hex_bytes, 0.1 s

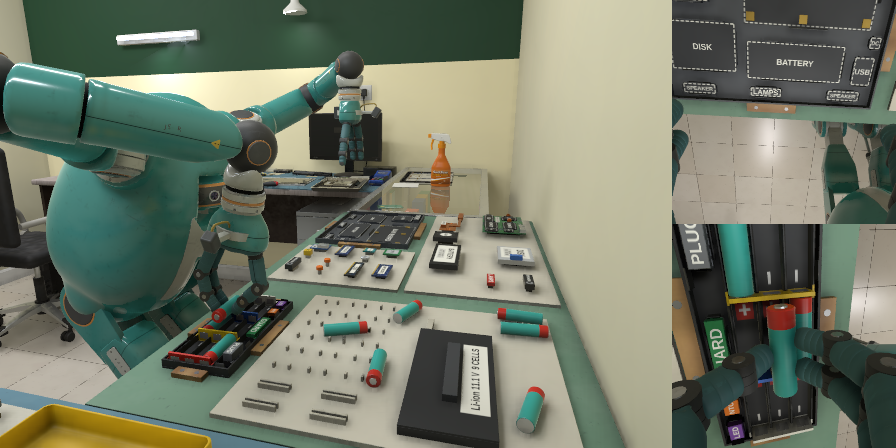R -164 276 652, -21 98 6, -94 -22 27, 12, tips 0 -15 145, 12 14 146, -12 14 146. L 36 123 1272, 0 100 0, -29 0 -96, 126, tips 0 75 145, 12 -74 147, -12 -74 147. Base. Camera 327, 0 24 97, 100 2 0

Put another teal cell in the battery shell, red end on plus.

7FA7F5811800800800FF4800800800800800800800800800800800800800800800000800800800800800800800800800800800800
